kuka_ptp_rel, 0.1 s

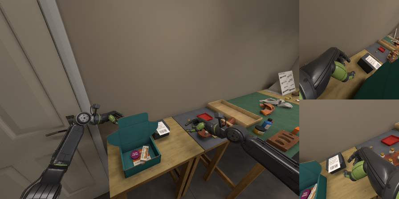R joints 52 51 -52 97 78 -36 56, 579 -141 1024, 7 82 -58, 100 -8 0, 17, tips 15 24 124, 16 69 125, 6 44 74, -10 40 66, -21 39 60. L joints 30 34 0 90 73 -70 29, 572 251 1023, 8 -81 -58, -100 -10 0, 21, tips 15 -22 124, 15 -72 125, 6 -44 74, -10 -40 66, -21 -39 60. Torso joints 452. Base. Camera 114 14 1449, 87 13 -48, 15 -99 0

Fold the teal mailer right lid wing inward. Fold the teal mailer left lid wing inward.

R: PTP_REL {A1 -0.03, A2 0.04, A3 0.02, A4 -0.03, A5 0.12, A6 0.03, A7 -0.11}
L: PTP_REL {A1 0.01, A2 -0.02, A3 -0.04, A4 0.06, A5 -0.07, A6 0.00, A7 0.07}
SET_base({forward -0.1, left -2.5, turn_left 0.39})
